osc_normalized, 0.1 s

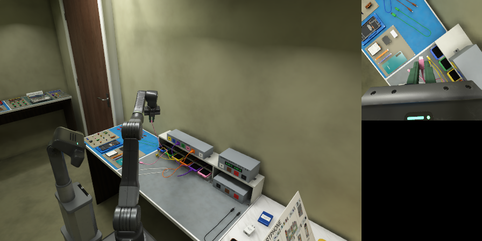R 587 445 312, 16 29 -94, 84 -54 -3, 11. Base. Camera -330 -733 1013, 65 63 -43, 70 -72 1

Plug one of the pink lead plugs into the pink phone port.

[-0.012, 0.070, 0.079, 0.081, -0.033, -0.116, 1.00, 0.000, 0.000, 0.000]
